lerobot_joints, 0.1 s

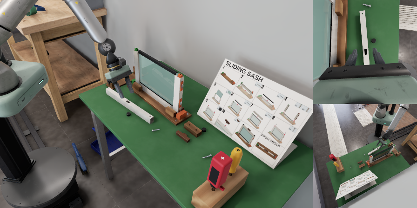R joints -59 50 -40 114 8 12 61, 542 148 80, 41 -28 -87, -57 -82 0, 47. Torso joints 495. Base. Camera 834 -702 742, -14 76 -63, 98 18 0
{"j1.pos": -58.8, "j2.pos": 49.5, "j3.pos": -39.5, "j4.pos": 114.5, "j5.pos": 7.7, "j6.pos": 11.5, "j7.pos": 60.9, "grip.pos": 43, "t1.pos": 494.9, "forward.pos": 0.0, "left.pos": 0.0, "turn_left.pos": 0.0}

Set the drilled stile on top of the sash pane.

{"j1.pos": -58.5, "j2.pos": 51.7, "j3.pos": -38.2, "j4.pos": 114.8, "j5.pos": 8.5, "j6.pos": 9.2, "j7.pos": 61.5, "grip.pos": 43, "t1.pos": 495.0, "forward.pos": -0.1, "left.pos": 0.0, "turn_left.pos": 0.0}
